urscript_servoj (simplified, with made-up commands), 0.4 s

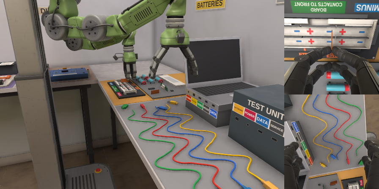R joints 41 -17 94 40 112 157 -98, 391 -469 185, 0 0 -100, -98 19 0, 126, tips 18 -74 147, 18 74 147, -18 74 147, -18 -74 147. L joints -30 -39 73 72 48 -132 -11, 369 34 49, 3 -1 -100, -1 100 -1, 0, tips 18 6 147, 18 -7 147, -18 -5 146, -18 7 146. Torso joints 776. Base. Camera 70 -1122 356, 29 90 -33, 95 -31 -1
right: servoj([0.7189, -0.2987, 1.6368, 0.6908, 1.9524, 2.7469, -1.7142])
right: rq_move(0)
right: set_thumb([0.018, -0.074, 0.147])
right: set_index([0.018, 0.074, 0.147])
right: set_middle([-0.018, 0.074, 0.147])
right: set_ring([-0.018, -0.074, 0.147])
left: servoj([-0.5165, -0.6725, 1.2754, 1.2516, 0.8416, -2.3061, -0.1984])
left: rq_move(255)
left: set_thumb([0.018, 0.006, 0.147])
left: set_index([0.018, -0.007, 0.147])
left: set_middle([-0.018, -0.005, 0.146])
left: set_ring([-0.018, 0.007, 0.146])
set_torso([0.776])
set_base([0.000, 0.000, 0.0000])

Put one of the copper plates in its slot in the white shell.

right: servoj([0.7178, -0.2988, 1.6357, 0.6927, 1.9523, 2.7460, -1.7128])
left: servoj([-0.5062, -0.7054, 1.2705, 1.2721, 0.8369, -2.2983, -0.1984])
left: set_thumb([0.018, 0.001, 0.144])
left: set_index([0.018, 0.001, 0.143])
left: set_middle([-0.018, 0.002, 0.143])
left: set_ring([-0.018, 0.000, 0.143])
set_base([0.000, 0.000, 0.0002])
